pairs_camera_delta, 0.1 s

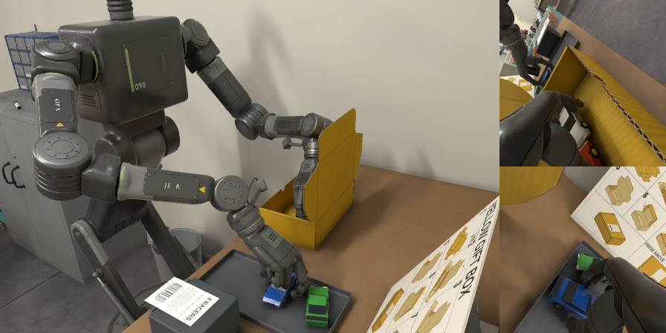R 65 241 831, 5 91 42, 87 17 -46, 48, tips 15 15 124, 24 78 125, 6 78 125, -10 40 66, -21 39 59. L 170 116 1078, 31 92 23, 60 -38 70, 96, tips 15 12 123, 24 -106 124, 6 -106 125, -10 -40 66, -21 -40 59. Base. Camera 1390, -5 -91 -41

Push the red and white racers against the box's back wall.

R: position x=+0 y=+0 z=+0 grip=-6 thumb thumb_x=+0 thumb_y=+5 thumb_z=+0 index index_x=+0 index_y=-5 index_z=+0 middle middle_x=+0 middle_y=-5 middle_z=+0 ring ring_x=+0 ring_y=+0 ring_z=+0 little little_x=+0 little_y=+0 little_z=+0 | L: position x=+0 y=+0 z=+0 rotation rx=-0.1 ry=+0.0 rz=+0.0 thumb thumb_x=+0 thumb_y=+1 thumb_z=+0 index index_x=+0 index_y=+0 index_z=+0 middle middle_x=+0 middle_y=+0 middle_z=+0 ring ring_x=+0 ring_y=+0 ring_z=-1 little little_x=-1 little_y=+0 little_z=-1 | base forward=+0 left=+0 turn_left=+0.0
